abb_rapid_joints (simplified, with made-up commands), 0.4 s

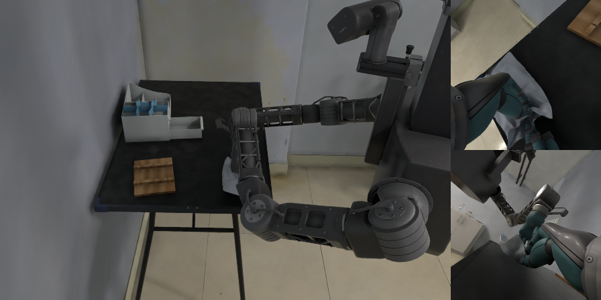R joints 45 39 -52 57 147 -95 -98, 507 -195 807, -26 75 -61, -10 61 79, 0, tips 15 41 125, 17 52 126, 7 45 63, -10 43 56. L joints 61 -7 -65 71 52 -104 172, 511 -151 812, 17 -58 -80, 22 -77 60, 0, tips 14 -39 125, 21 -51 126, 3 -46 125, -12 -47 122. Torso joints 236. Base. Camera 175 897 1737, 27 -74 -61, -94 -35 2
T_ROB_R: MoveAbsJ [45.5,39.1,-52.0,57.1,146.9,-95.1,-97.9], v10, fine, tool0;
T_ROB_R: g_MoveTo 0.0;
T_ROB_R: Set_thumb [15.2,41.0,125.1];
T_ROB_R: Set_index [16.9,52.0,125.7];
T_ROB_R: Set_middle [6.7,44.8,62.8];
T_ROB_R: Set_ring [-9.9,42.8,55.6];
T_ROB_L: MoveAbsJ [60.5,-6.6,-64.6,71.1,51.6,-104.1,172.3], v10, fine, tool0;
T_ROB_L: g_MoveTo 0.0;
T_ROB_L: Set_thumb [14.3,-39.4,125.1];
T_ROB_L: Set_index [20.6,-50.9,125.8];
T_ROB_L: Set_middle [2.6,-45.8,124.6];
T_ROB_L: Set_ring [-12.4,-46.5,121.8];
Set_torso [235.7];
Set_base [0.0,0.0,0.0];

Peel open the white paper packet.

T_ROB_R: g_MoveTo 0.5;
T_ROB_R: Set_thumb [18.6,71.4,110.4];
T_ROB_R: Set_index [22.1,22.7,110.3];
T_ROB_R: Set_middle [6.7,44.3,63.1];
T_ROB_R: Set_ring [-9.8,42.3,56.1];
T_ROB_L: Set_thumb [18.6,-70.5,110.4];
T_ROB_L: Set_index [19.2,-32.0,116.8];
T_ROB_L: Set_middle [4.4,-39.2,121.1];
